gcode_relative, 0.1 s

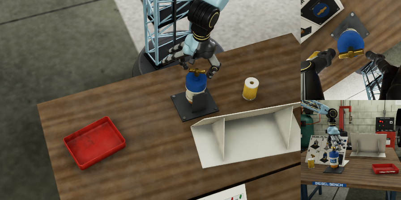R 639 -365 214, -2 -2 -100, -83 -56 3, 74, tips 0 -50 176, 30 125 157, 0 47 178, -30 125 157. Camera 1599 -1082 1571, -54 29 -79, 50 86 -3

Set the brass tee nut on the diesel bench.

G91 G1 X1.2 Y-0.2 Z0.0 A0.0 B0.0 C3.5 S69.4
M100 (thumb) 0.0 2.7 -0.1
M100 (middle) 0.0 -3.3 0.0
